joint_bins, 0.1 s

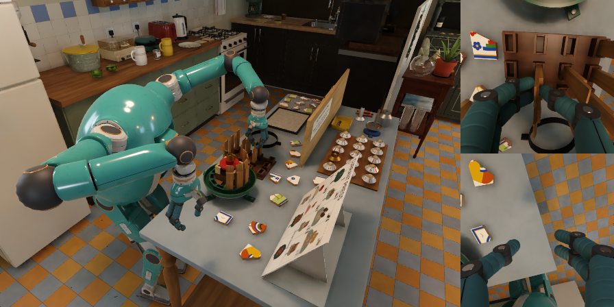R joints 93 105 -60 123 -71 91 -16, 375 -356 185, 1 0 -100, -52 -86 0, 45, tips 0 -32 145, 12 31 147, -12 31 147. L joints 115 69 -91 107 -77 78 -137, 482 195 117, 0 0 -100, -96 28 0, 5, tips 0 11 145, 12 -12 146, -12 -12 146. Torso joints 434. Base. Camera 622 -883 803, -19 80 -57, 97 24 1

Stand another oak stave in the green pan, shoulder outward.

128 128 128 128 128 128 128 91 128 128 128 128 128 128 128 128 128 129 128 128 128 129 129 128 0 128 129 128 128 129 128 128 129 128 128 128 128 128
